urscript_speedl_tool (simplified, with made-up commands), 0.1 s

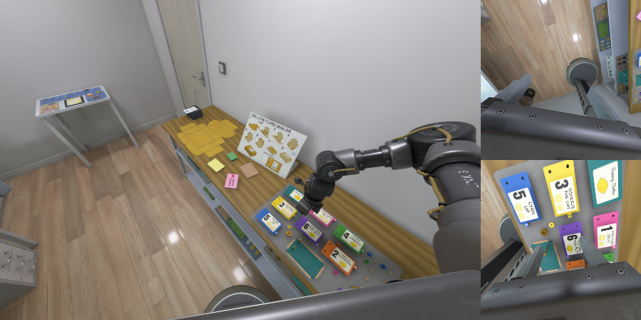R 275 664 324, 0 100 0, 76 0 65, 71. L -501 249 158, 0 100 0, 99 0 12, 110. Base. Head -7 46. Camera 819, 0 72 70, 100 0 0

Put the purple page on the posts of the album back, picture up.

right: speedl(in_tool([-0.074, 0.083, 0.131, 0.00, 0.00, 0.00]), a=5)
right: rq_move(90)
left: speedl(in_tool([0.000, 0.000, 0.000, 0.00, 0.00, 0.00]), a=5)
left: rq_move(0)
set_base([0.000, 0.000, 0.00])
set_head([0.00, 0.00])
